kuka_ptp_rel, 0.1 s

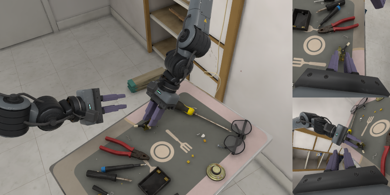R joints 10 31 -56 93 -41 6 -117, 272 58 153, -7 92 -39, 61 -27 -74, 20. L joints 15 47 -67 92 -30 -9 -163, 296 138 38, 8 -58 -81, -99 -14 0, 21. Torso joints 464. Base. Camera 768 -78 686, -63 28 -72, 48 88 -8

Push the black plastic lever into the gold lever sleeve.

R: PTP_REL {A1 0.28, A2 1.66, A3 -0.45, A4 2.84, A5 0.36, A6 -3.24, A7 -1.34}
L: PTP_REL {A1 0.10, A2 -0.74, A3 -0.22, A4 -1.38, A5 0.13, A6 0.66, A7 -0.52}
L: GRIP(0.4)
